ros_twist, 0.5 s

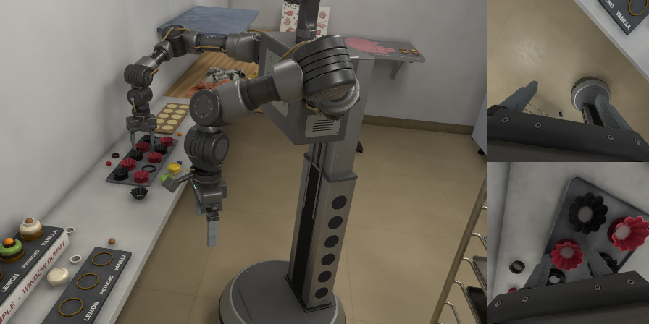R 533 -355 877, 0 0 -100, -98 -17 0, 63. L 474 441 1046, 0 0 -100, 0 -100 0, 110. Base. Camera 673 1217 1644, -30 -83 -47, -95 31 6

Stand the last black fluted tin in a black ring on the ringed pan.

right_twist: {linear: {x: 0.017, y: 0.106, z: 0.096}, angular: {x: 0.00, y: 0.00, z: 0.00}}
right_gripper: {position: 0.070}
left_twist: {linear: {x: 0.000, y: 0.000, z: 0.000}, angular: {x: 0.00, y: 0.00, z: 0.00}}
left_gripper: {position: 0.110}
cmd_vel: {linear: {x: 0.000, y: 0.000}, angular: {z: 0.000}}
